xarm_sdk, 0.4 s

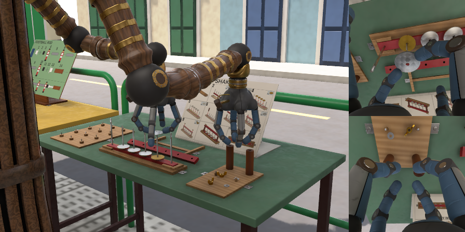R 537 -423 113, 0 0 -100, 71 70 0, 39, tips 0 -30 179, 29 0 179, 0 29 179, -29 0 179. L 420 -162 115, 0 0 -100, -57 82 0, 41, tips 0 32 162, 121 0 174, 0 -28 162, -121 0 175. Base. Camera -557 -1135 520, 72 65 -24, 67 -74 -2
right.set_servo_cartesian([536.8, -422.8, 112.5, 180.0, -0.1, 134.5])
right.set_gripper_position(172)
right.move_thumb(0.0, -29.7, 178.8)
right.move_index(29.3, 0.0, 178.6)
right.move_middle(0.0, 29.4, 178.6)
right.move_ring(-29.3, 0.0, 178.6)
left.set_servo_cartesian([420.1, -162.0, 115.4, 179.8, 0.1, -145.3])
left.set_gripper_position(176)
left.move_thumb(0.0, 32.5, 162.4)
left.move_index(120.9, 0.2, 174.4)
left.move_middle(0.0, -27.7, 161.8)
left.move_ring(-121.1, 0.2, 174.6)
base.move(0.0, 0.0, 0.0)

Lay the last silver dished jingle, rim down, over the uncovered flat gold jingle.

right.set_servo_cartesian([536.9, -422.6, 112.7, 180.0, 0.0, 134.5])
right.set_gripper_position(173)
right.move_thumb(0.0, -29.5, 178.7)
right.move_index(29.6, 0.0, 178.5)
right.move_middle(0.0, 29.7, 178.5)
right.move_ring(-29.6, 0.0, 178.5)
left.set_servo_cartesian([421.0, -162.4, 91.4, 179.9, 0.0, -145.3])
left.set_gripper_position(113)
left.move_thumb(0.0, 30.4, 160.8)
left.move_index(121.0, 0.2, 174.3)
left.move_middle(0.0, -24.3, 159.9)
left.move_ring(-121.4, 0.2, 174.4)
base.move(0.0, -0.1, 0.0)
